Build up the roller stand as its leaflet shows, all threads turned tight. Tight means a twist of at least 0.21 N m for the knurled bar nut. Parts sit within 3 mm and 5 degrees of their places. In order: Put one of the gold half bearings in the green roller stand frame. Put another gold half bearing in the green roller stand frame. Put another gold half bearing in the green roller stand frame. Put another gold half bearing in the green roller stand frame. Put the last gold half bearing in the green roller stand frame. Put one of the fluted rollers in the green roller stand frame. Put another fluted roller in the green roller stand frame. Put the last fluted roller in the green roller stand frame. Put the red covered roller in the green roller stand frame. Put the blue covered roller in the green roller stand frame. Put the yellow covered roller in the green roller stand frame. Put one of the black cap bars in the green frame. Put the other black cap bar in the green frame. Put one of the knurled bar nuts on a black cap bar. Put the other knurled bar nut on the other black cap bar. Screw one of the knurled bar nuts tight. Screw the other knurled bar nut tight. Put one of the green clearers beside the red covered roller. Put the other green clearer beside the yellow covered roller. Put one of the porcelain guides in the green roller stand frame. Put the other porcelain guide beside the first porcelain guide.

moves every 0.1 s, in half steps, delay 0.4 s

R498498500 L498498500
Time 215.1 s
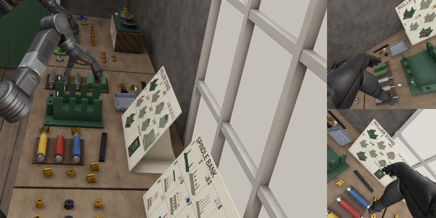C526 R447645601500600500593500538096t515488623i521606624m504606625r487607622l472604602e407638526 L409640698500600500407500462096t515512623i521394624m504394625r487393622l472396602e333625738

hold
R495500505502500502500
R490502512507500505500
R487504519514500510500
R482506524519502513500e497502494
R477508531522502518500e497500496
R471506538527504523500e497502494
R467506543532506529500e499508494
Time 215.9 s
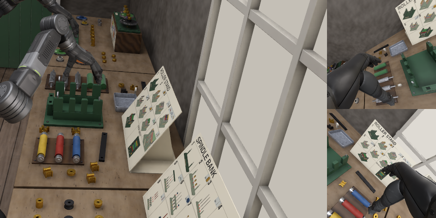C526 R446646603497600503593501538096t515488623i521606624m504606625r487607622l472604602e407638526 L409640698500600500407500462096t515512623i521394624m504394625r487393622l472396602e333625738

R462502548537508536500e499510492
R457498551541510543500e499510492
R451490554544512549500e499510492
R449482552547516556500e496510489
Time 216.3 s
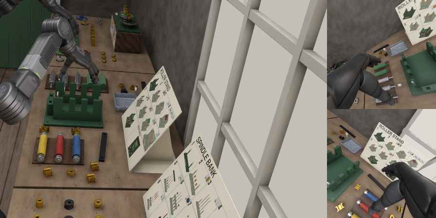C526 R440647610483596521593508536096t515488623i521606624m504606625r487607622l472604602e407638525 L409640698500600500407500462096t515512623i521394624m504394625r487393622l472396602e333625738

R450472550549518566500e495514487
R456460547549522576500e496512489
R464450544547524585500e498516490
R475438537546526593500e496514489
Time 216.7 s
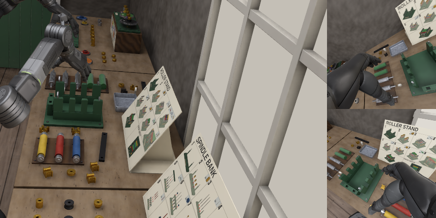C526 R430646622458576549590527534096t515488623i521606624m504606625r487607622l472604602e406640524 L409640698500600500407500462096t515512623i521394624m504394625r487393622l472396602e333625737

R489434529546530601500e495518487
R508430519543530608500e493514485
R528432509543530618500e493516485
R549440499540530627500e493518485
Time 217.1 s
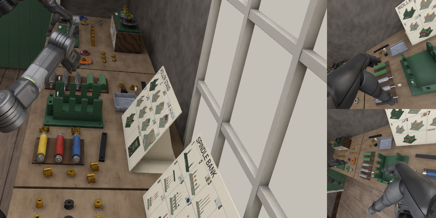C526 R421635633440523576570562536096t515488623i521606624m504606625r487607622l472604602e405643521 L409640698500600500407500462096t515512623i521394624m504394625r487393622l472396602e333625738

R569456489539528631500e491518483
R585472478538526635500e491516485
R596494471537524640500e491516485
R596516468537522640500e491516485
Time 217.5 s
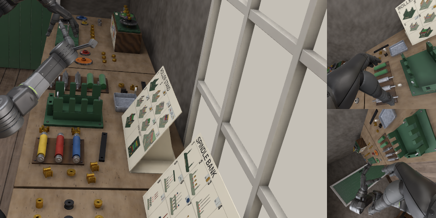C526 R426619637468456584516585550096t515488623i521606624m504606625r487607622l472604602e404646518 L409640698500600500407500462096t515512623i521394624m504394625r487393622l472396602e333624737

R588540469536522638500e494516489
R569558477533518630500e497514493
R546572487532516624500
R522582498527514619500
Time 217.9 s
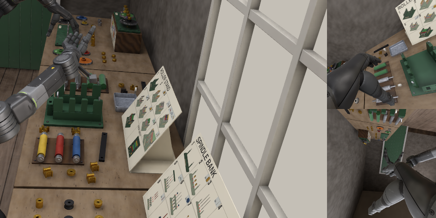C526 R448614631542439568454550573096t515488623i521606624m504606625r487607622l472604602e402649515 L409640698500600500407500462096t515512623i521394624m504394625r487393622l472396602e333625738

R503590504522514616500e500500498
R490588502517516611500e503502504
R489588494510522608500e503494506
R493568483506530597500e501480508
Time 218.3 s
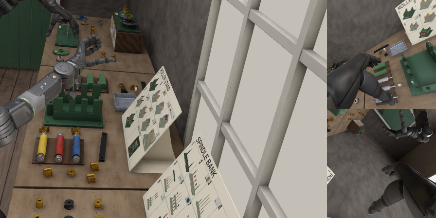C526 R463630627586490549450481584096t515488623i521606624m504606625r487607622l472604602e401652513 L409640698500600500407500462096t515512623i521394624m504394625r487393622l472396602e333624738

R495546474502538583500e502472510
R500526465499540569500e502472512
R498512460497542560500e500468512
R494504456496542554500e498466511
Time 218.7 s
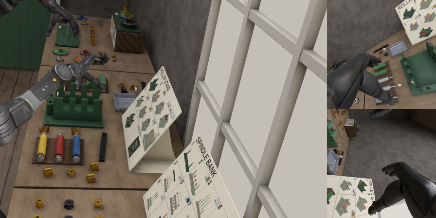C526 R462651625575553540493446584096t515488623i521606624m504606625r487607622l472604602e401651514 L409640698500600500407500462096t515512623i521394624m504394625r487393622l472396602e333625738

R488498458495540548500e496464511
R482496459496536542500e493468507
R478496461495534538500
R477492464494532534500
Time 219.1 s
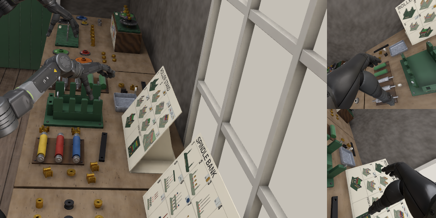C526 R461658617549585521543456579096t515488623i521606624m504606625r487607622l472604602e401646515 L409640698500600500407500462096t515512623i521394624m504394625r487393622l472396602e333625738

R473492466493530530500
R472490471495526527500e493476505
R475490474496522523500e491476506
R477490478496520519500
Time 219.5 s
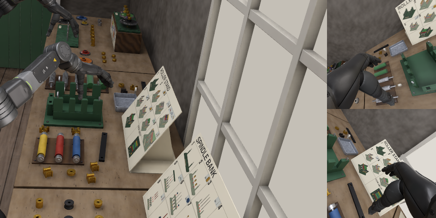C526 R457658608525596508573476564096t515488623i521606624m504606625r487607622l472604602e400639517 L409640698500600500407500462096t515512623i521394624m504394625r487393622l472396602e333625737

R481492483497516515500
R483490487498512511500
R488494490497508507500
R491496496
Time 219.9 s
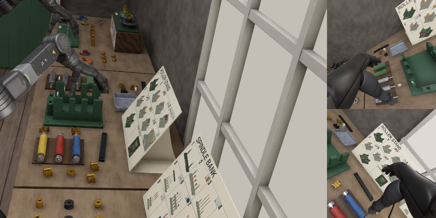C526 R451657601507600502586492550096t515488623i521606624m504606625r487607622l472604602e398635518 L409640698500600500407500462096t515512623i521394624m504394625r487393622l472396602e333625738

hold
R498496500500500500500
hold
hold
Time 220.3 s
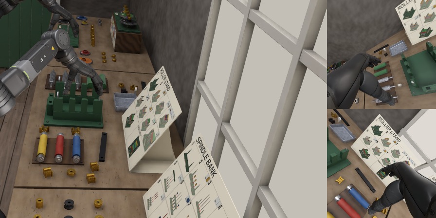C526 R448656599500600500591500542096t515488623i521606624m504606625r487607622l472604602e398633518 L409640698500600500407500462096t515512623i521394624m504394625r487393622l472396602e333625737

hold
hold
R496496501
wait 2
L498500498m500501500r500501500
R501506496t500506501i500494501m500494500r500494500l500496502 L504506487500508500500t500494501i500506501m500506500r500506500l500504502
R504514489t500511501i500489501m500488500r500488500l500491504 L513514471500516500500t500489501i500511501m500512500r500512500l500509504
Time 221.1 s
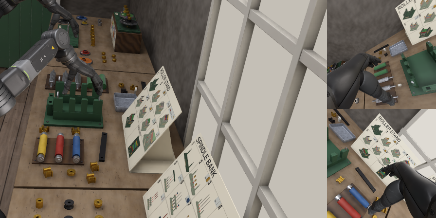C526 R448656599500600500591500542096t515488623i521606624m504606625r487607622l472604602e398633518 L409640698500600500407500462096t515512623i521394624m504394625r487393622l472396602e333625737

R510526480t500511501i500488501m500488500r500488500e506530489 L522524453500526500500t500488501i500512501m500512500r500512500
R516532475t500512500i500488500m500488500r500488500 L528530442500534500500t500487500i500512500m500512500r500512500l500504502
R521540470t500512500i500489500m500488500r500488500l501495503 L532536435500538500500t500488500i500511500m500512500r500512500l501505503
R522544467t500512500i500489500m500488500r500488500l501490503 L532538435500538498500t500488500i500511500m500512500r500512500l501510503
R522548463t500512500i500489500m500488500r500488500l500488502 L530540435500538498500t500488500i500511500m500512500r500512500l500512502e538520487
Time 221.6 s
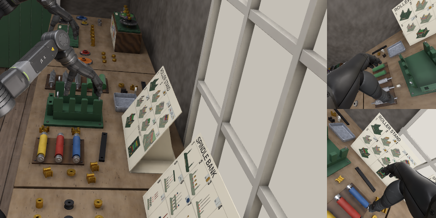C526 R448657598500600500591500542090t515494624i521599626m504600625r488600622l472600605e398634518 L410641695500600500405500467090t515506624i521401626m504400625r488400622l472400605e335625737

R522548463t500506500i500498500m500499500r500495500l500490501 L530538435500538498500t500489500i500505500m500502500r500505500l500510501e539518482
R522548465t501520497i500491499m500496499r500496500l500493500 L530540435500538500500t500501500m500501500l500501500e543524482
R522550465t500501500i500497500m500497500l500497500 L531542437498538500500t500499500i500502500m500503500r500502500l500504500e547530479
R522550467t500504500i500495500m500496500l500497500 L531544439498538498500t501489498i500509499m500505499l500504500e543530480
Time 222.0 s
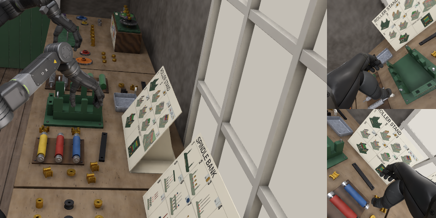C526 R453666592500600500591500542060t515509624i521584626m504584625r488584622l473591608e397641513 L417649682500600500400500493059t515490624i521416626m504416625r488416622l473409608e343629735

R522552465t499494501i500501500 L531546439500538498500t500499500i500502500m500502500l500501500
R522546467l500499500 L529542439500538498500t500501500m500501500l500502500
R520550466 L527548440500538500500
R522550467 L530548441498538500500t500502500i500499500l500502500
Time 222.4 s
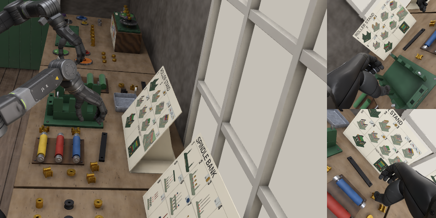C526 R458676584500600500590500543037t516524623i521575625m504578625r488577622l473580609e395648509 L424658668500600501402500521048t515484625i521422626m504421625r488422622l473417609e352634731

R520552468t500499500 L530550441498538498500
R519552470 L528554444500538498500
R517550472 L526554446500538498500
R514546477 L525556448500538500500
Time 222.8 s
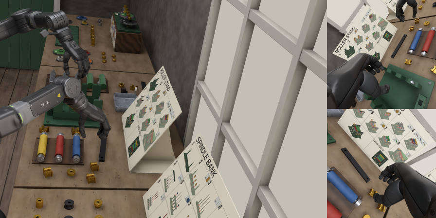C526 R463688577500600500591500542042t515519624i521575625m504576625r488577622l472578609e393654506 L431668655500600501412500547042t515481624i521424626m504424625r488424622l472421609e361641725

R509540484 L523560451500538500500e536542452
R505530493 L522564455500538500500e530544454
R500522498 L519566462500538498500e529550452
R498510500 L514570469500538498500e524554455
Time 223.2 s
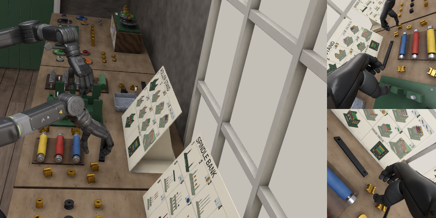C526 R468699570500600500591500542043t515518624i521575625m504576625r488577622l472578609e391658504 L438679643500600500428500569043t515482624i521424626m504425625r488424622l472422609e370650717

L510570476500536498500e519550460
L506560487500526498500e513540471
R496496503 L501544496500516500500
L498524500
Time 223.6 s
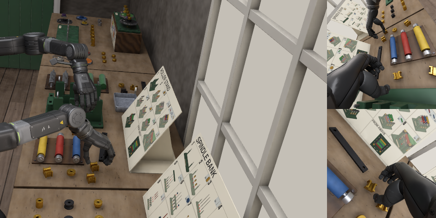C526 R469706568500600500591500542043t515518624i521575625m504576625r488577622l472578609e390660503 L443693633500600500450499586043t515482624i521424626m504425625r488424622l472422609e377660707

hold
hold
hold
hold
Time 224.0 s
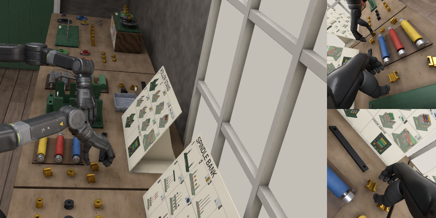C526 R469707568500600500591500542043t515518624i521575625m504576625r488577622l472578609e390660503 L445706630500600500468500595043t515482624i521424626m504425625r488424622l472422609e380668701

hold
L496494503
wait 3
R497510496500502500500 L494512503498502500500
R499524494500504500500 L494528503
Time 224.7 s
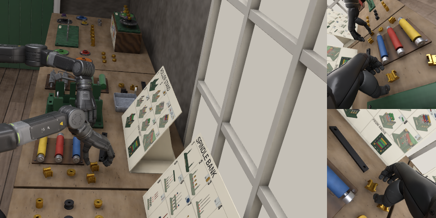C526 R469707568500600500591500542043t515518624i521575625m504576625r488577622l472578609e390660503 L445707630500600500468500595043t515482624i521424626m504425625r488424622l472422609e380669701

R499530496 L494532503
R498524500 L496526503
R496514501 L496514503
L498504500
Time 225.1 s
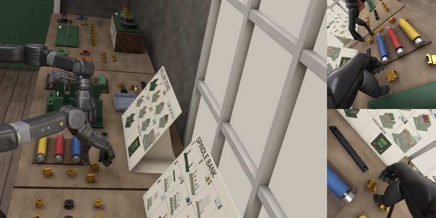C526 R469708568500600500591500542043t515518624i521575625m504576625r488577622l472578609e390660503 L445708630500600500469500595043t515482624i521424626m504425625r488424622l472422609e380670702

hold
hold
Rt508507500i500493500m500508500r500508500l501504500
Rt507518500i501491501
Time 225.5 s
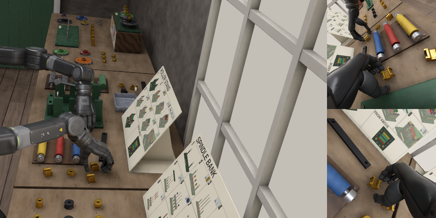C526 R469714567500600500591500541043t515518624i521575625m504576625r488577622l472578609e390662503 L444714630500600500469500595043t515482624i521424626m504425625r488424622l472422609e379673702

Ri501491501l501504500
Ri500490500l500504500
Rt501507500i500488499
Rt501511498i499487497l499503500
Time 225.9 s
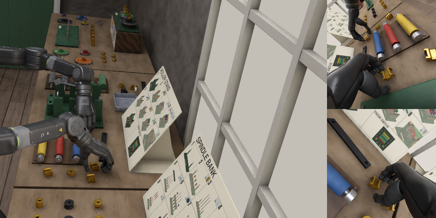C526 R469714567500600500591500541042t517519624i521574625m504578625r488579622l473579609e390662503 L444714630500600500469500595043t515482624i521424626m504425625r488424622l472422609e379673702

R498498500t502518496i499486497
Rt502522493
Rt501522493
Rt500519493
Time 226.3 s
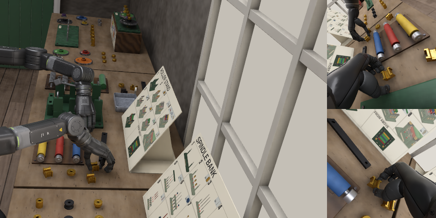C526 R469714567500600500591500541030t521531626i522566627m504584625r488584622l473585609e390662503 L444714630500600500469500595043t515482624i521424626m504425625r488424622l472422609e379673702

hold
hold
Lt507494500i500507500m500491500r500492500l501495500
Lt507482500i501509501
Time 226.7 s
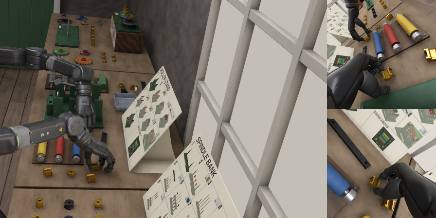C526 R469713567500600500591500541027t522534626i522568628m504584625r488584622l472587609e390662503 L444714630500600500469500595043t515482624i521424626m504425625r488424622l472422609e379673702

Li501509501l500495500
Li500511499l499496500
Lt501493500i500513498r500499500
Lt501489499i500514497l500498500
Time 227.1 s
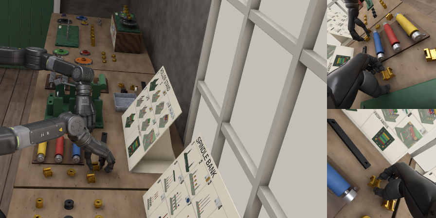C526 R469713567500600500591500541027t521534625i522568628m504584625r488584622l472587609e390662503 L444714630500600500469500595040t519479624i521428626m504420625r488419622l473419609e379673702

Lt501482496i499515496
Lt500477493i498517495
Lt500478493
Lt499480493
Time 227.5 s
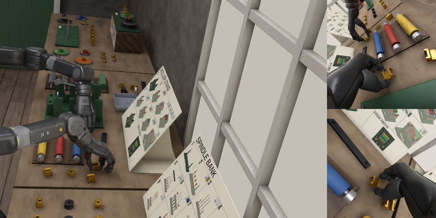C526 R469713567500600500591500541027t521534625i522568628m504584625r488584622l472587609e390662503 L444714630500600500469500595029t522470626i522434627m504416625r488416622l472414609e379673702

hold
hold
R498488500 L496482501
R498474502 L496462503
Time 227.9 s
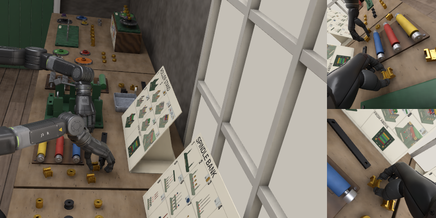C526 R469713567500600500591500541027t521534625i522568628m504584625r488584622l472587609e390662503 L444713630500600500469500595028t521467626i522433627m504416625r488415622l473413609e379673702

R496460511500494498500e505488503 L497432507500498498500
R492452524501486496500e507484505 L494410511500496498500
R490452543503478495500e514484510 L491396526500494500500
R488460557503474495500e521484514 L488400543500492500500
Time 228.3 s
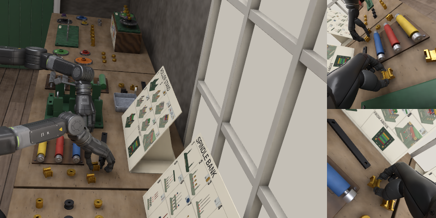C526 R469713567500600500591500541027t521535625i522569628m504584625r488584622l472587609e390662503 L444712630499600500469500595027t519467626i523433627m504416625r488415622l473413609e379673702

R488464565504472497500e522484518 L486410566500492500500
R485466570506470497500e522482520 L481422581500492500500
R484470568506470497500 L477440594500492500500
R484468568507470495500 L474454601500492500500
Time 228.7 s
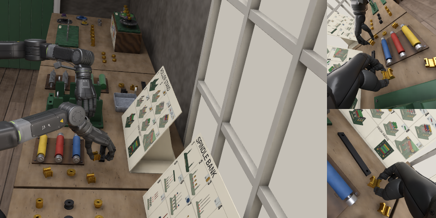C526 R468704573502600501586498551027t520535625i523569628m504584625r488584622l472587609e391659504 L443694634500600500466500594027t518467626i523433627m504416625r488415622l473413609e379664704

R486472568506470497500 L475470604500494500500e461494562
R487472570506470497500e528480531 L476478608500494500500e459496561
R487474570506470497500 L476486610500492502500e456502557
R487470570507470497500 L474490611500492500500e453506554
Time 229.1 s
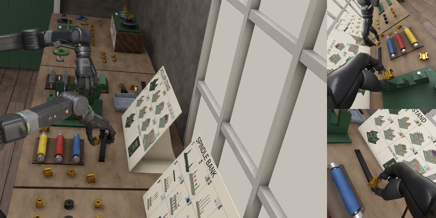C526 R466698587504600505573494568027t520535625i523569628m504584625r488584622l472587609e396655508 L440679651501600500461501592027t518467626i523433627m504416625r488415622l473413609e373656714

R484476568508470499500 L472500609500494500500e454510549
R486476568508470499500 L474506609500494500500e454512545
R487476570506470499500 L476510608500492502500e456512539
R487476572506470499500 L476512610500492502500e458514535
